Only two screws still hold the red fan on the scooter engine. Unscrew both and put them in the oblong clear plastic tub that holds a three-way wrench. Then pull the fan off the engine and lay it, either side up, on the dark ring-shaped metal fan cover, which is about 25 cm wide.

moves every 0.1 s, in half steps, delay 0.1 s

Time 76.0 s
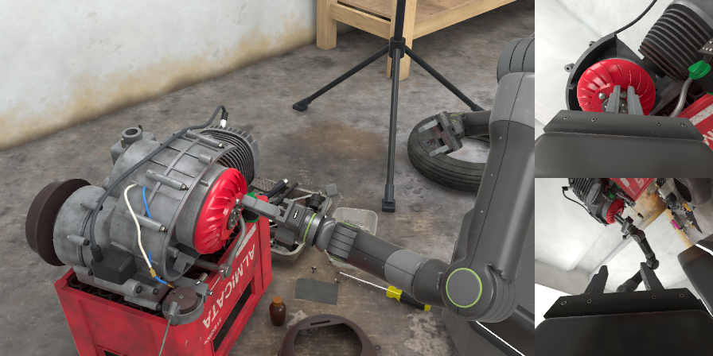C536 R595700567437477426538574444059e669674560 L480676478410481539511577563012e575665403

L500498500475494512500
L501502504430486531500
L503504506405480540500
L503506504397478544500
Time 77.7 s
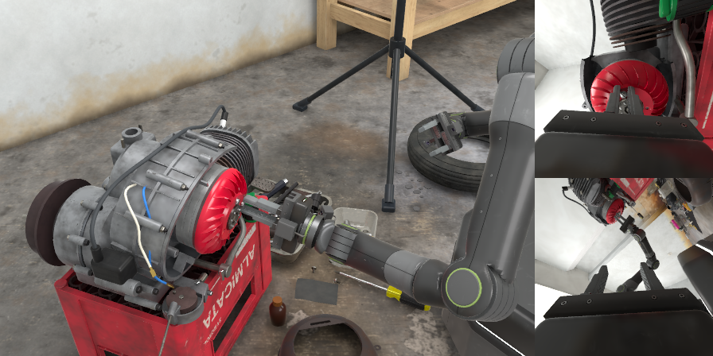C536 R595700567437477426538574444059e669674560 L480677479410481539475597491013e575666404

L501490496603522456500
L499490494601520457510
L499494496571514471506
hold
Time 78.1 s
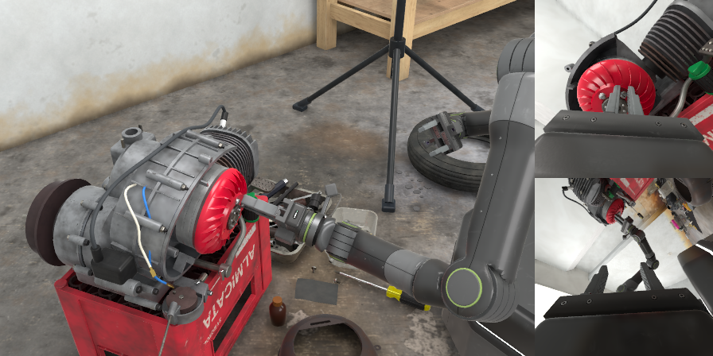C536 R595700567437477426538574444059e669674560 L480676478410481539511577563013e575665403

L500500500473494512500
L503500504428484531500
L503504504405480540500
L501506504399478543500
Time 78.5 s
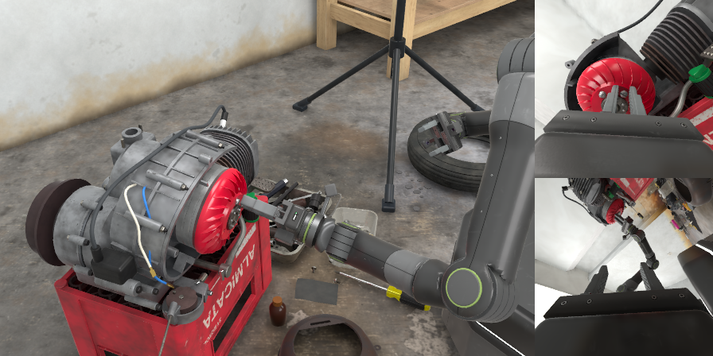C536 R595700567437477426538574445059e669674560 L480676478410480539504585553019e575665404

L500506502399478543500
L500504500401480543489
L500502498430486531500
L500500498470494513500
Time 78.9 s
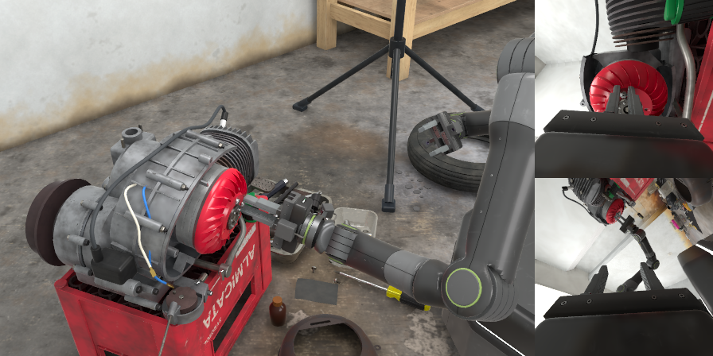C536 R595700567437477426538574444059e669674560 L480677479410480540470593479013e575666405

L502496500523504491500
L502492500572514469500
L502490500597520459504
L502490498601522457500
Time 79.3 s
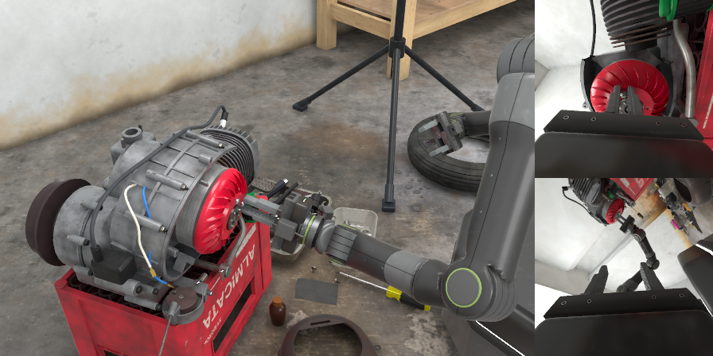C536 R595700567437477426538574444059e669674560 L480677479410481539475596491012e575666405

L501490496603522456500
L499490496601520457510
L499492496571514471507
L500496498
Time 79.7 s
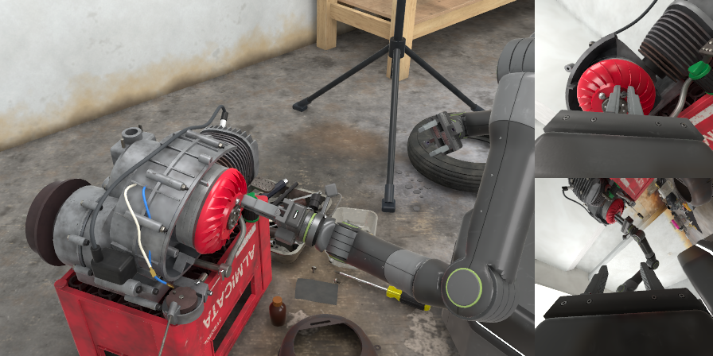C536 R595700567437477426538574444059e669674560 L480676478410481539511577563012e575665404

L500498500473494512500
L501502504428484531500
L503504504405480540500
L502506502399478543500
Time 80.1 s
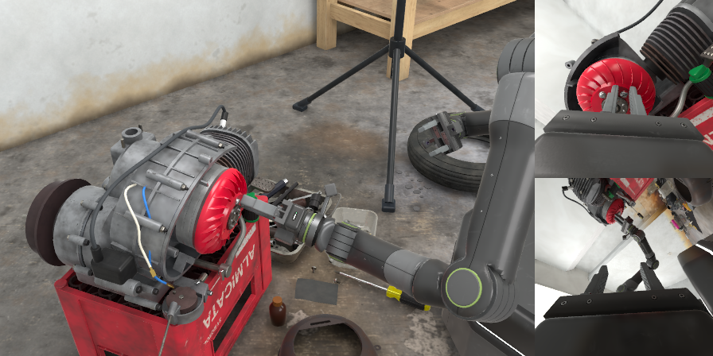C536 R595700567437477426538574445059e669674560 L480676478410480539504585553019e575665404

L500506500399478543500
L498506500403480543489
L500502500430486531500
L500502500470494513500
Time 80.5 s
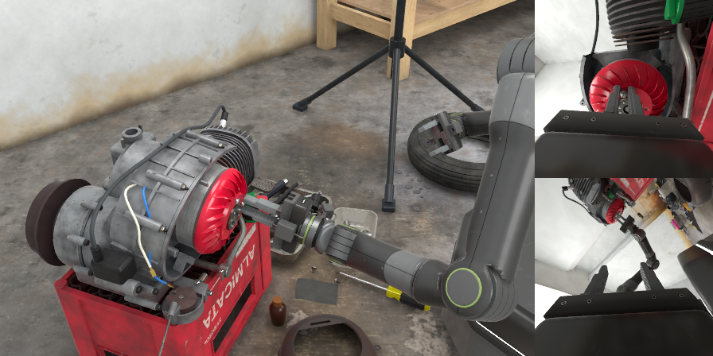C536 R595700567437477426538574444059e669674560 L480677479410480540470593479013e575666405

L502498502523504491500
L502494502570514469495
L502490500597522457500
L502490498603522456500
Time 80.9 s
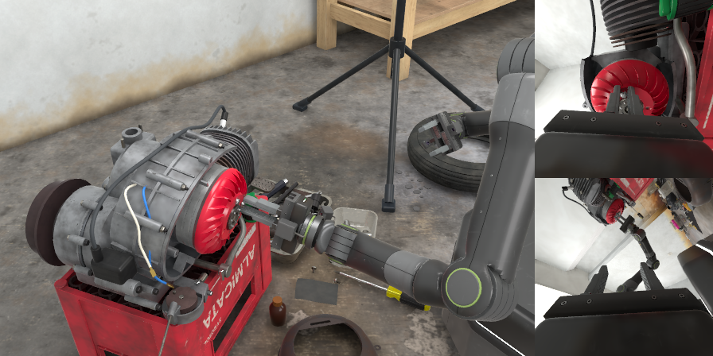C536 R595700567437477426538574444059e669674560 L480677479410480539475596491012e575666405

L502490498603522456500
L501490496601522457510
L501492496571514471507
L502496498527504490500
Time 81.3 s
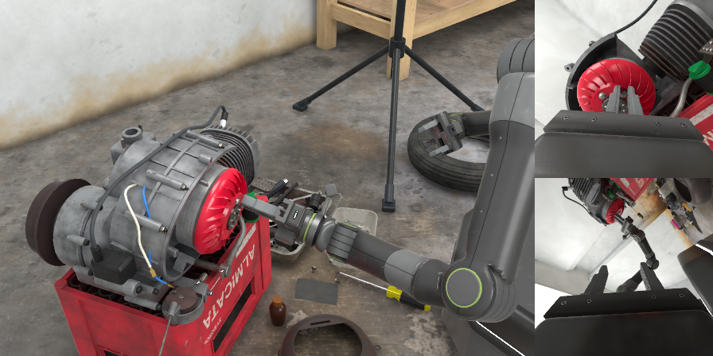C536 R595700567437477426538574444059e669674560 L480676478410481539511577563012e575665403

L502498502473494512500
L501502504428486531500
L501504504405480540500
L500506502399478543500
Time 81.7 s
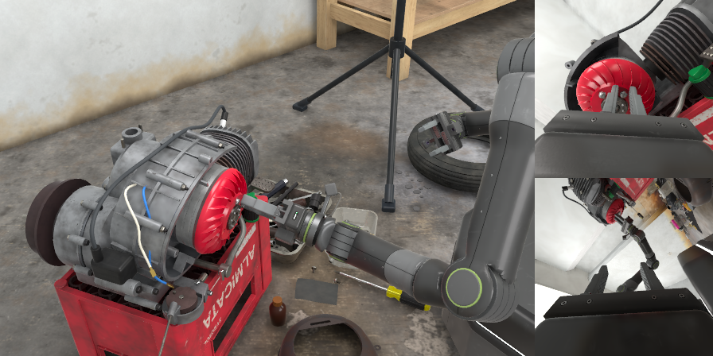C536 R595700567437477426538574445059e669674560 L480676479410480539504585552019e575665404

L500506500399478543500
L500506500403480543489
L500502500430486531500
L502502500470494513500
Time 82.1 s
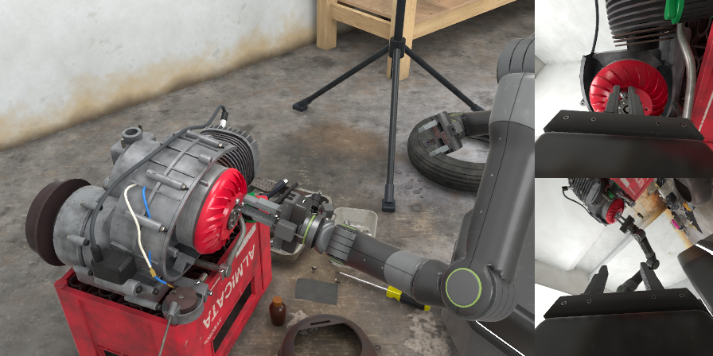C536 R595700567437477426538574444059e669674560 L480677479410480539470593479013e575666405

L502498500523504491500
L504494501570516469495
L504490499597522457500
L502490498603522456500
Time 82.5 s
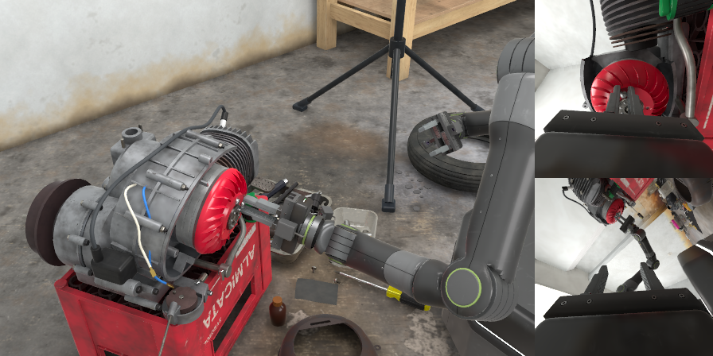C536 R595700567437477426538574444059e669674560 L480677479410480539475596490012e575666405

L501490496603520456500
L501490496601520457510
L501492496571516471507
L502496498527506490500
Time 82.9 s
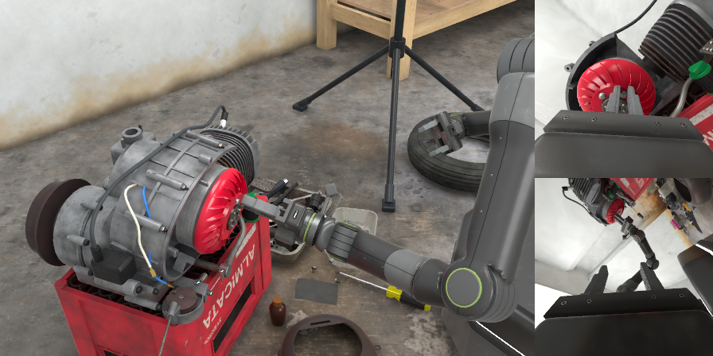C536 R595700567437477426538574444059e669674560 L480676478410481539511577563012e575665404

L502500502473494512500
L501502504430484531500
L501504504407480540500
L500504502399478543500
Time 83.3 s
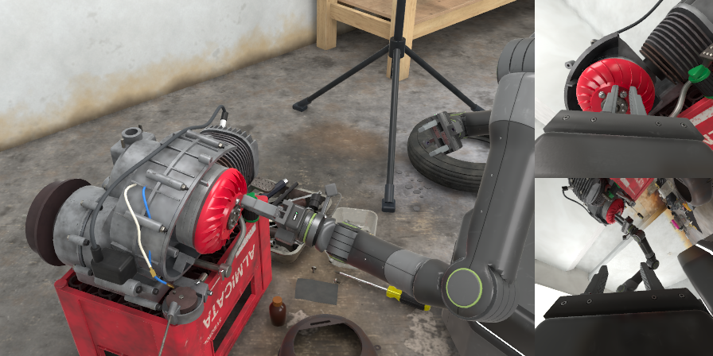C536 R595700567437477426538574444059e669674560 L480676478410480539504585553019e575665404

L500506500399478543500
L500506500401480541500
L500504500429486529500
L500500500471494512500
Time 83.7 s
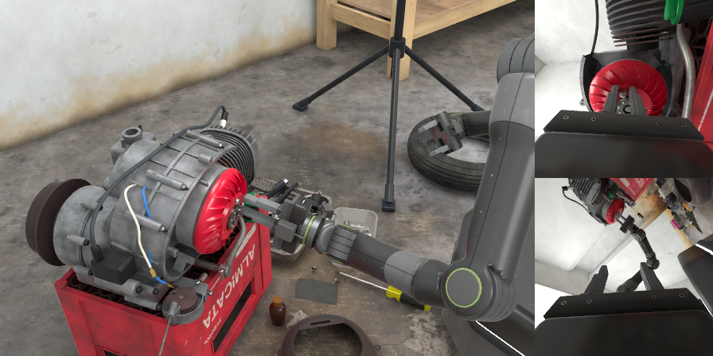C536 R595700567437477426538574444059e669674560 L480678479410481539471593479019e575666405

hold
L502496500500500502500
hold
hold
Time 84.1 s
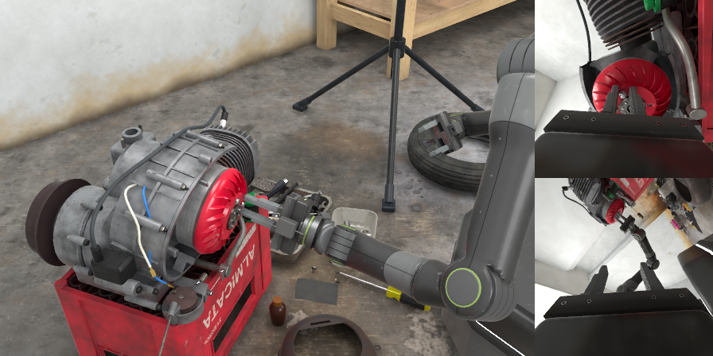C536 R595700567437477426538574444059e669674560 L480678479410481540466588466019e575666405

L502498500498500500489
L502498500504500497500
L502494500542508482500
L502492500582518466500
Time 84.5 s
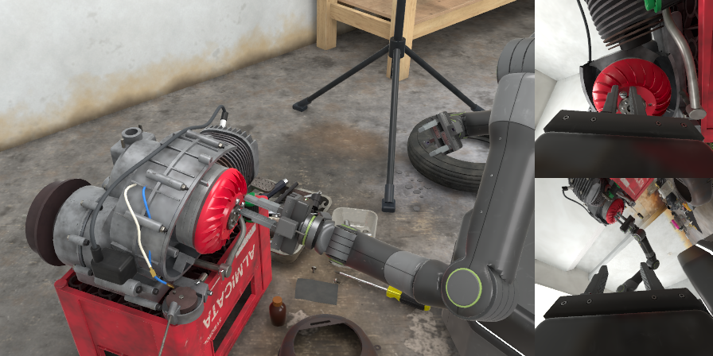C536 R595700567437477426538574444059e669674560 L480678479410481539468590471019e575666405

L502490500599522459500
L502488498601522457500
L501490496601522457500
L501490496595520460507
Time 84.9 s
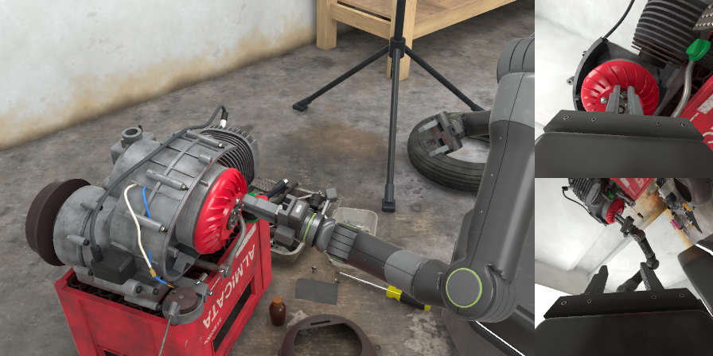C536 R595700567437477426538574444059e669674560 L480676479410481540500590544012e575665404

L501492496559512475500
L502496500512502496500
L502498502460490518500
L503502504420482536500
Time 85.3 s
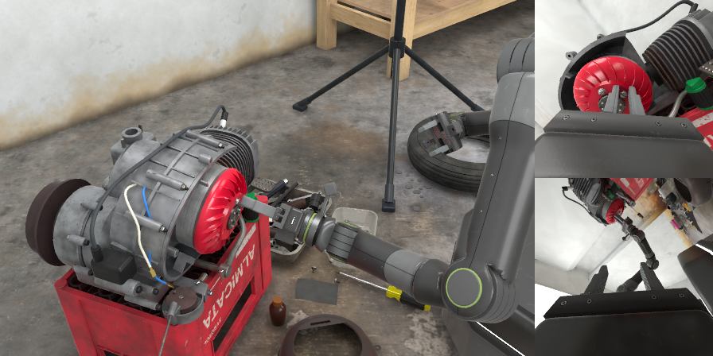C536 R595700567437477426538574444059e669674560 L480676478410481539514572568019e575665403

L501506504401480543500
L500506502397478544500
L500506500399478543500
L500506500409480540489
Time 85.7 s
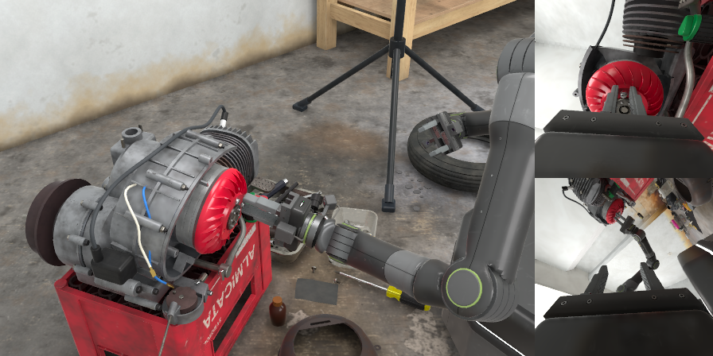C536 R595700567437477426538574444059e669674560 L480677479410481539479598501019e575666404

L500502500441488525500
L500498500483498507500
L502494500538508484500
L502492500582516466500
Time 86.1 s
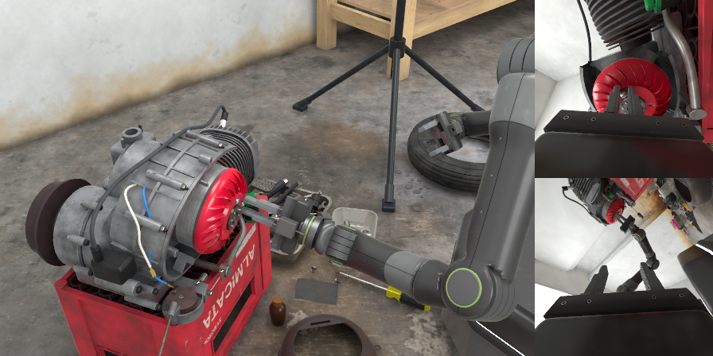C536 R595700567437477426538574444059e669674560 L480678479410481540468590471013e575666405

L502490498601520457500
L502490498603522456495
L501490496603522456500
L499490494595520460510
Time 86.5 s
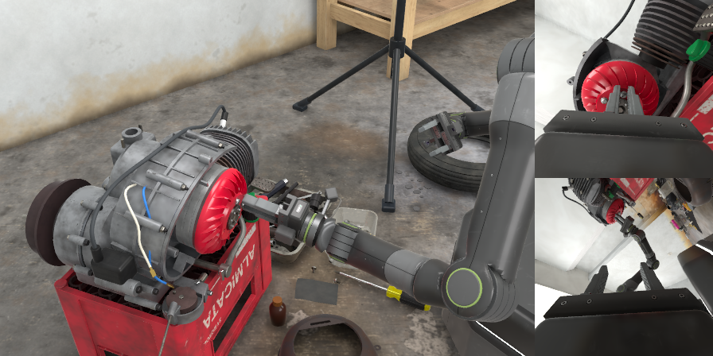C536 R595700567437477426538574444059e669674560 L480676479410480539500590544013e575666404

L499494496557512475506
L500496498512502496500
L500500500460490518500
L500502502420482536500
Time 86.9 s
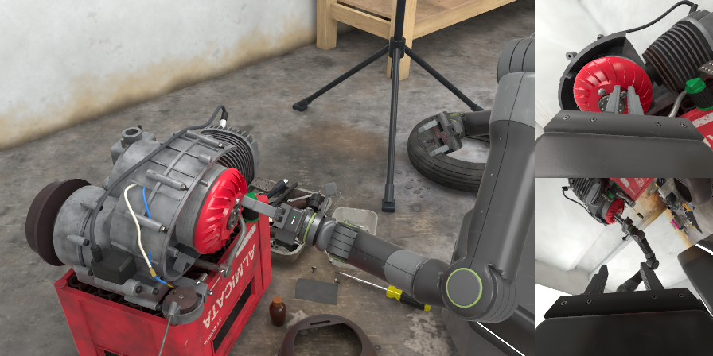C536 R595700567437477426538574444059e669674560 L480676478410480539514572568019e575665403

L501504504401480543500
L501506504397478544500
L500506502399478543500
L500504500407480540489
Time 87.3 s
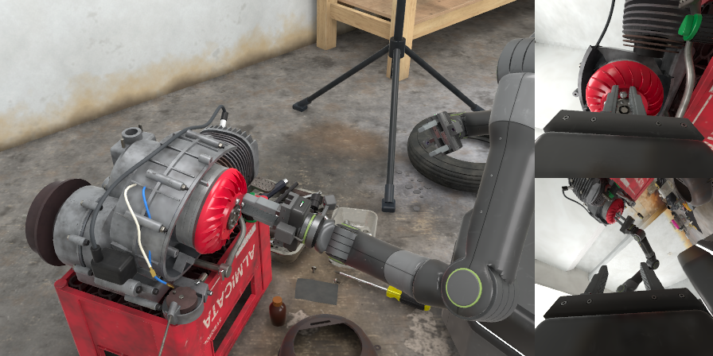C536 R595700567437477426538574444059e669674560 L480677479410480539479598501019e575666404

L500502498441488525500
L502500500485496506500
L502496500538508484500
L504492499582518466495
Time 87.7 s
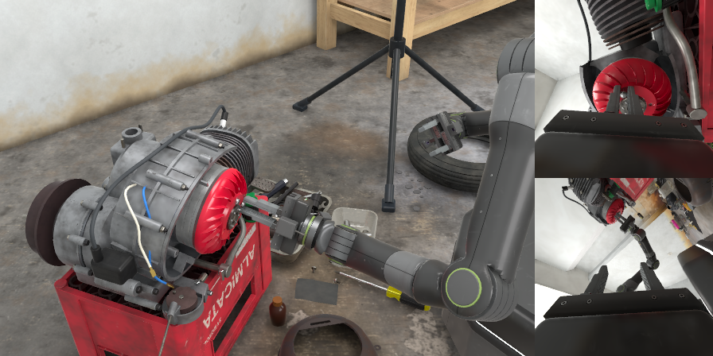C536 R595700567437477426538574444059e669674560 L480678479410480539468590471012e575666405

L504490499599522457504
L502490498603522456500
L501490496603522456500
L501490496595520460510
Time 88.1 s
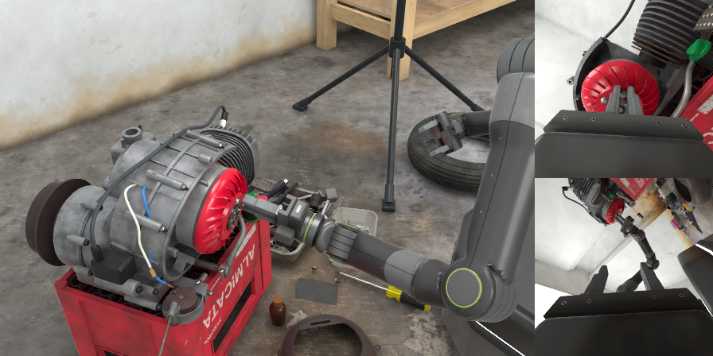C536 R595700567437477426538574444059e669674560 L480676479410480539500590545012e575666404

L501494496557512475507
L502496500512502496500
L500500502460490518500
L501502504420482534500
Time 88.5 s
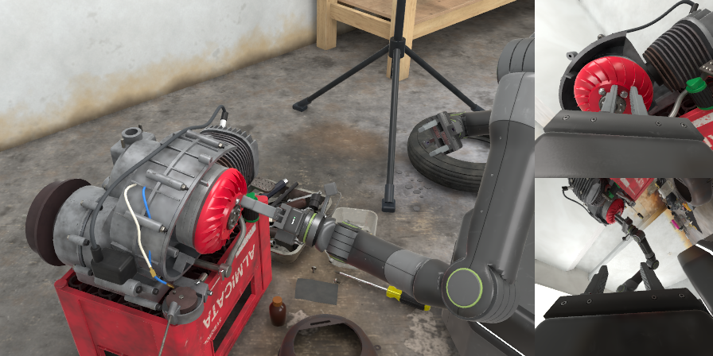C536 R595700567437477426538574444059e669674560 L480675478410480539513572568019e575665403

L501504504401480541500
L500506502397480544500
L500506500399480543500
L500506500409480540489
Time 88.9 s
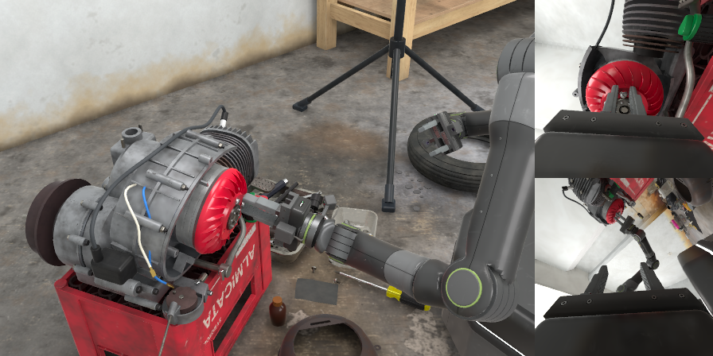C536 R595700567437477426538574444059e669674560 L480677479410481540480598501019e575666404

L500502500441488527500
L502500500485496506500
L502496502538508482500
L504492501582518466495
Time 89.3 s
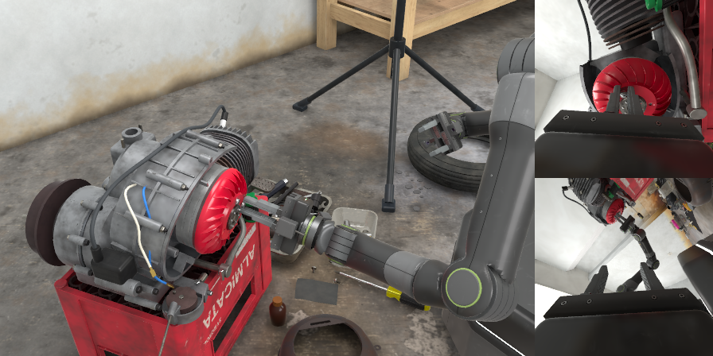C536 R595700567437477426538574444059e669674560 L480678479410481539468590471012e575666405

L504490499599522459500
L502490500603522456504
L502490498603522456500
L501490496595520460510
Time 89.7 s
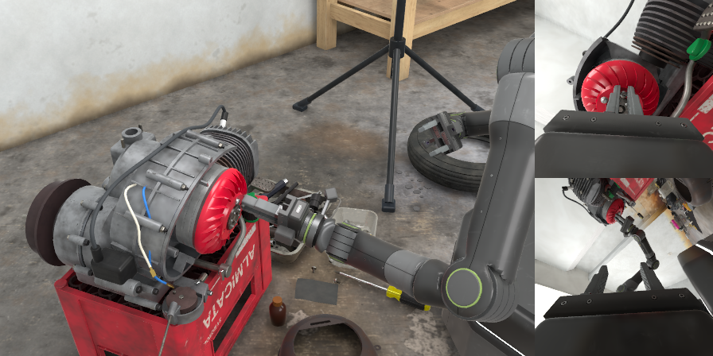C536 R595700567437477426538574444059e669674560 L480676478410480539500590544012e575666404

L502492498559512475507
L502496500512502496500
L502500502460492518500
L501504504420484534500
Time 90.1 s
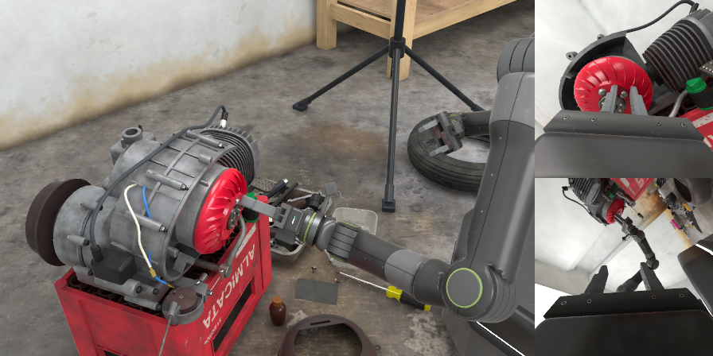C536 R595700567437477426538574444059e669674560 L480676478410480539513573568022e575665403

L501504504401480543500
L500506502399478543500
L500506500399478543500
L500504498407480540500
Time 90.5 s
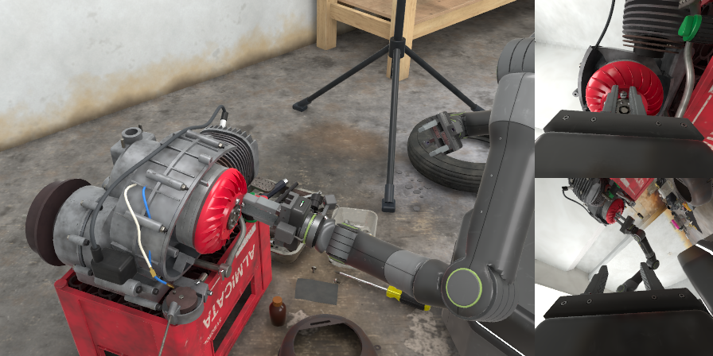C536 R595700567437477426538574444059e669674560 L480677479410481539480598502019e575666404

L500502498443488525500
L500500500481496509500
hold
hold
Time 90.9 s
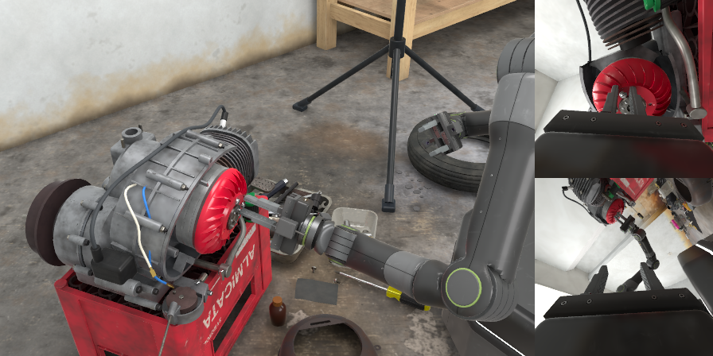C536 R595700567437477426538574444059e669674560 L480678479410481539466588466019e575666405

L502498500498500500489
L502498500504502497500
L502494500542508482500
L504490499582516466500
L504490499599520459500
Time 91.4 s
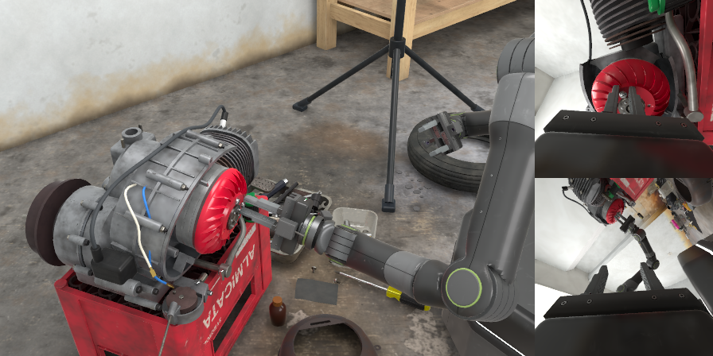C536 R595700567437477426538574444059e669674560 L480677479410481540471593478013e575666404

L504490497601522459500
L501490496603522456495
L501490496595520460510
L501494496559512477507
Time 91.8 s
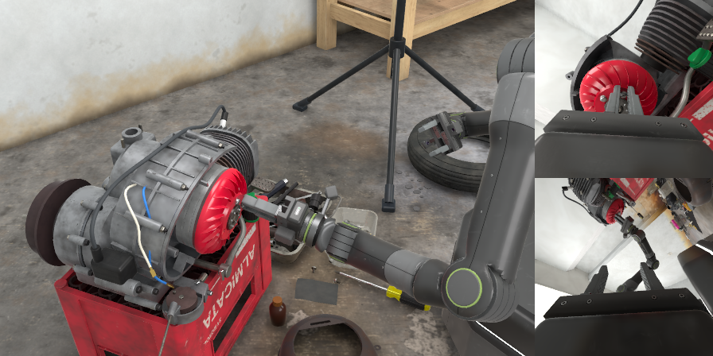C536 R595700567437477426538574444059e669674560 L480676478410481539505585552012e575665404

L502496498512502496500
L502500502460492518500
L501502504420484534500
L501504504403478543500
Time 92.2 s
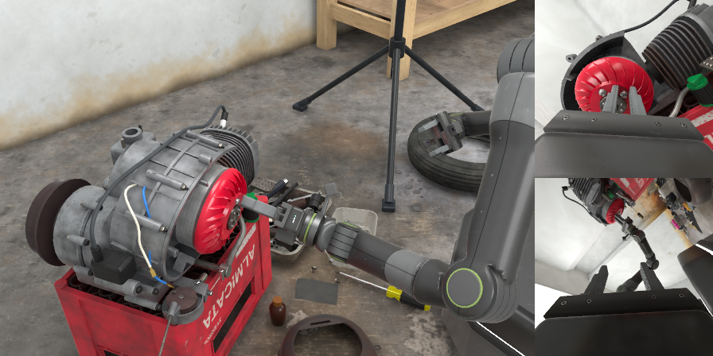C536 R595700567437477426538574445059e669674560 L480676478410480539510577562019e575665403

L500506502399478543500
L500506502399478543500
L500504500407480540489
L500502500441488525500
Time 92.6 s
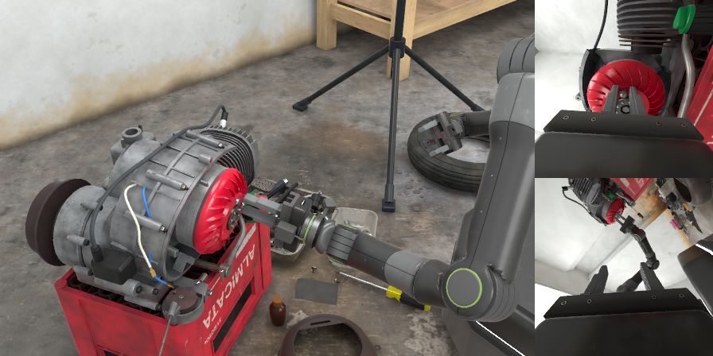C536 R595700567437477426538574444059e669674560 L480677479410480539475597492019e575666405

L502500500483498507500
L502496500538508484500
L502492500582516466495
L502490500599520457500
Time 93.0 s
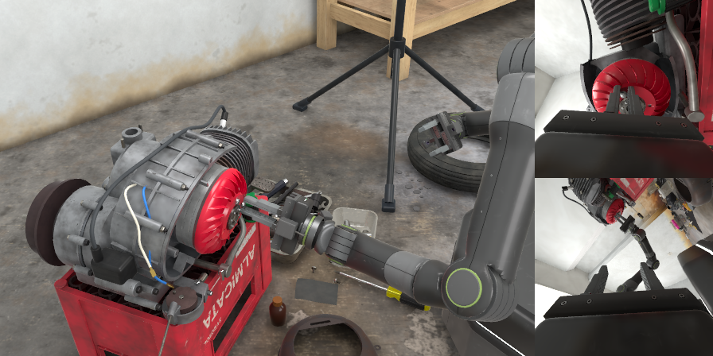C536 R595700567437477426538574444059e669674560 L480678479410480540470593478013e575666405

L502490498601522457500
L501490496603522456500
L501490496595520460510
L501494496557512475506
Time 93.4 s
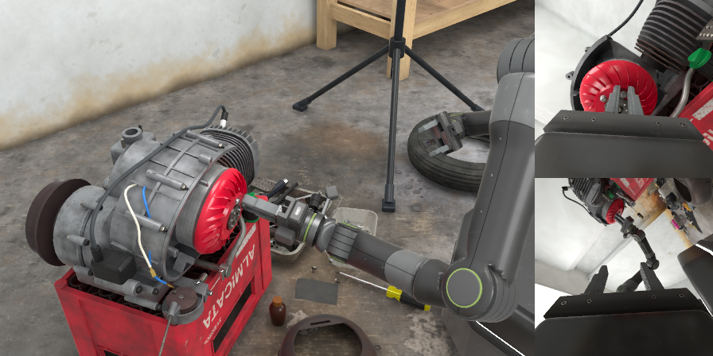C536 R595700567437477426538574444059e669674560 L480676478410480539504585553013e575665404

L502496498512502496500
L500500502460492518500
L501504504420484534500
L501504504403480543500
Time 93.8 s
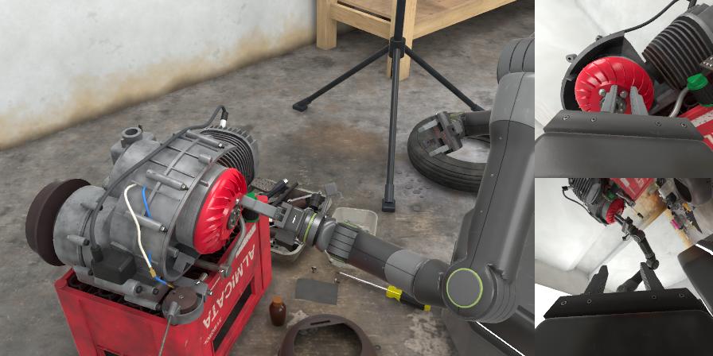C536 R595700567437477426538574445059e669674560 L480676478410480539510578562023e575665403

L500504502399478543500
L500506502399478543500
L500506500407480540489
L500502500441488525500
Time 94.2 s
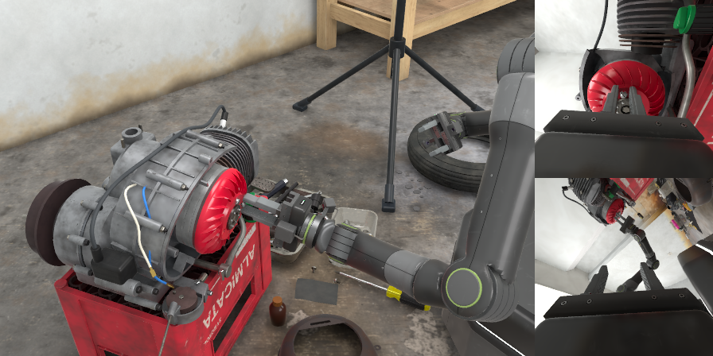C536 R595700567437477426538574444059e669674560 L480677479410481539476597492019e575666404

L502500500483496507500
L502496500538508484500
L504492499582518466495
L504490499599522457500
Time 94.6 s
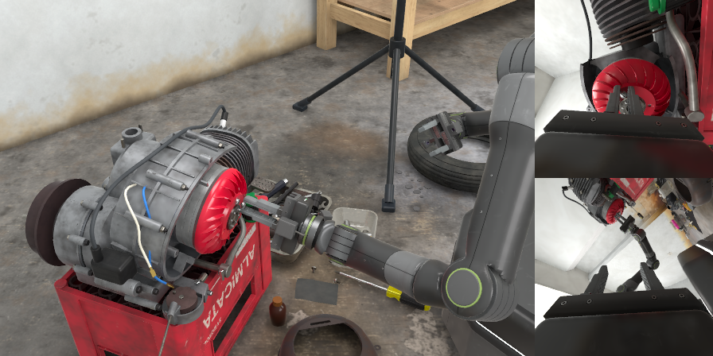C536 R595700567437477426538574444059e669674560 L480677479410480539470593478013e575666405

L502490498601522457500
L501490496603520456500
L501490496595520460510
L501494496557512477506
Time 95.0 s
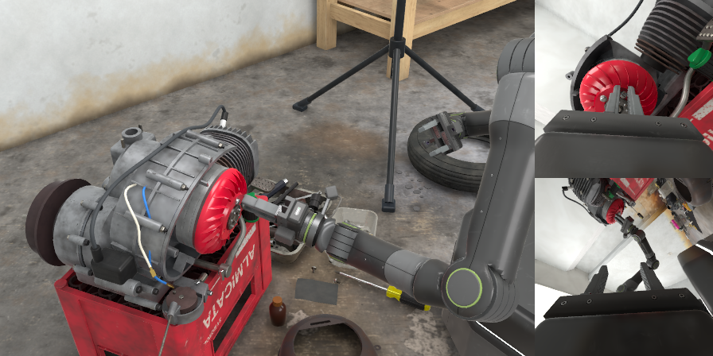C536 R595700567437477426538574444059e669674560 L480676478410481539504585553013e575665404

L502496500512502496500
L502500502460492518500
L503502504420484534500
L501504504403478541500
